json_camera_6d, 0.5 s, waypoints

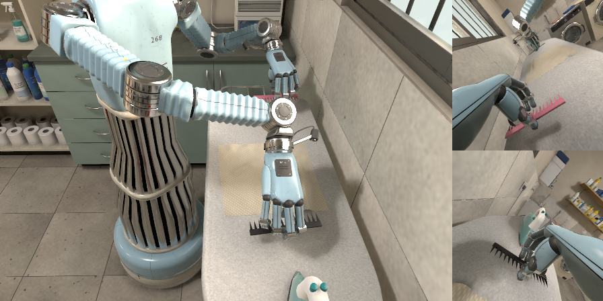R 135 164 707, 0 79 62, 2 62 -79, 28, tips 15 52 129, 27 95 130, 8 98 131, -11 90 123, -27 93 106. L 181 -189 1125, 0 78 62, -27 -60 75, 28, tips 15 -52 128, 27 -95 129, 8 -98 130, -11 -90 122, -28 -93 106. Camera 1520, 1 -76 -65
{"right": {"position": [0.135, 0.164, 0.707], "rotation": [1.000, -0.013, 0.015, 0.020, 0.618, -0.786], "gripper": 0.028, "thumb": [0.015, 0.052, 0.129], "index": [0.027, 0.095, 0.130], "middle": [0.008, 0.098, 0.131], "ring": [-0.011, 0.090, 0.123], "little": [-0.027, 0.093, 0.106]}, "left": {"position": [0.181, -0.189, 1.125], "rotation": [-0.963, 0.169, -0.209, -0.269, -0.599, 0.755], "gripper": 0.028, "thumb": [0.015, -0.052, 0.128], "index": [0.027, -0.095, 0.129], "middle": [0.008, -0.098, 0.130], "ring": [-0.011, -0.090, 0.122], "little": [-0.028, -0.093, 0.106]}}

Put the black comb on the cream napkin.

{"right": {"position": [0.113, 0.106, 0.758], "rotation": [1.000, -0.011, 0.012, 0.017, 0.583, -0.812], "gripper": 0.013, "thumb": [0.018, 0.065, 0.127], "index": [0.024, 0.087, 0.127], "middle": [0.007, 0.088, 0.127], "ring": [-0.011, 0.090, 0.123], "little": [-0.027, 0.092, 0.106]}, "left": {"position": [0.181, -0.189, 1.124], "rotation": [-0.964, 0.168, -0.207, -0.267, -0.598, 0.756], "gripper": 0.013, "thumb": [0.018, -0.065, 0.127], "index": [0.025, -0.087, 0.126], "middle": [0.007, -0.088, 0.126], "ring": [-0.011, -0.090, 0.122], "little": [-0.028, -0.093, 0.106]}}
